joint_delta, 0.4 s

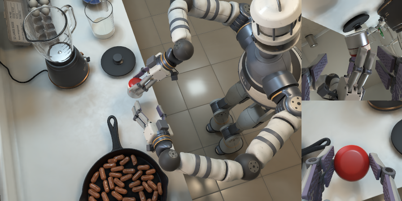R joints 132 18 96 90 -113 -92 96, 549 -46 1051, 72 -5 -69, -31 -91 -26, 60. L joints 110 35 108 60 145 72 85, 540 63 1047, 2 -95 -31, 87 -13 48, 84. Torso joints 399. Camera 645 482 2057, -11 -40 -91, -95 30 -1

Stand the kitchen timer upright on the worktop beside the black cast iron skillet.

R469445470355570547229490 L505503501493502514499500
